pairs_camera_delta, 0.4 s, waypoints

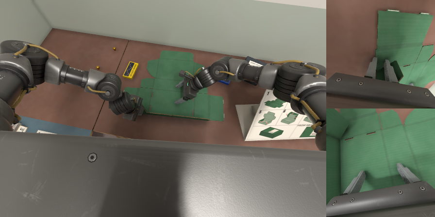R 78 -77 829, -55 29 78, 10 -91 41, 90. L -117 12 787, 18 15 97, 31 -95 9, 21. Base. Camera 743, 0 -41 -91

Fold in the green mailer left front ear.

R: position x=-1 y=+10 z=+14 rotation rx=+0.0 ry=+0.6 rz=-0.8 grip=+1 | L: position x=+48 y=+8 z=-14 rotation rx=-14.5 ry=-7.5 rz=-7.5 grip=+43 | base forward=+0 left=+0 turn_left=+0.0
